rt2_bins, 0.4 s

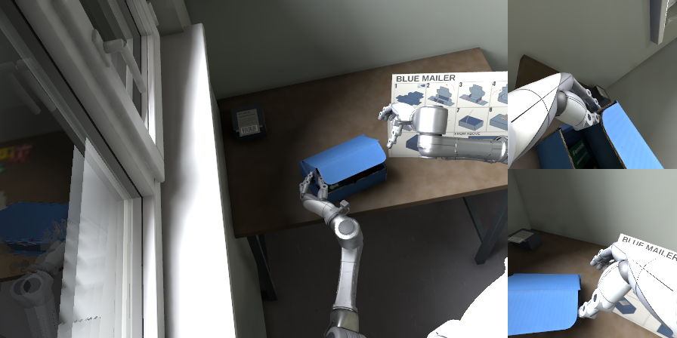R 710 -217 1033, 24 32 -92, 84 -55 2, 88, tips 10 -1 134, 25 103 136, 6 103 136, -11 104 132. L 764 26 931, 77 -63 -10, -62 -78 6, 4, tips 17 -40 135, 26 -59 137, 6 -60 136, -12 -60 131. Base. Camera -17 508 2373, 53 -19 -82, -54 -83 -15

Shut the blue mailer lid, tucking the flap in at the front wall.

0 141 167 132 104 164 164 37 128 128 128 128 128 128 128 128 128 128 128 128 128 128 128 128 128 128 255 128 128 128 128 128 128 128 128 128 128 128 128 128 128 128
